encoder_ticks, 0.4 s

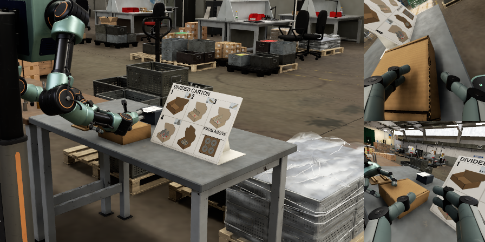R joints -34 20 103 128 -37 -43, 390 -188 987, 77 63 -11, 63 -74 25, 31, tips 0 -25 146, 12 24 147, -12 23 147. L joints -9 -2 86 59 -69 -33, 413 35 883, 25 -82 -52, -90 0 -43, 61, tips 0 40 145, 12 -34 146, -12 -44 146. Torso joints 875. Base. Camera -912 -1760 1548, 69 67 -28, 70 -71 1
1662,2275,3217,3500,1632,1560,31,0,-25,146,12,24,147,-12,23,147,1950,2029,3027,2723,1264,1677,61,0,40,145,12,-34,146,-12,-44,146,875,0,0,2048

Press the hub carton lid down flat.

1662,2275,3218,3500,1632,1560,31,0,-25,146,12,24,147,-12,23,147,1911,2034,3151,2697,1223,1757,45,0,28,145,12,-23,147,-12,-30,146,875,0,0,2048
